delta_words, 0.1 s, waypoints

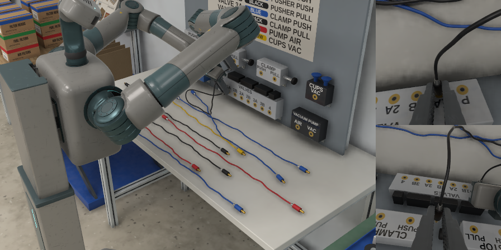R 147 726 1663, 46 82 34, -60 0 80, 14. L 134 912 1817, 44 83 33, -60 0 80, 14. Base. Camera 979, -2 51 86, 100 3 0

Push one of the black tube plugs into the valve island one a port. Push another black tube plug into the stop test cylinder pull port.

R right 1 down 1 away 1 tipaway 0 close 14 L right 8 away 6 tipaway 1 tipright 1 close 14 B500500500
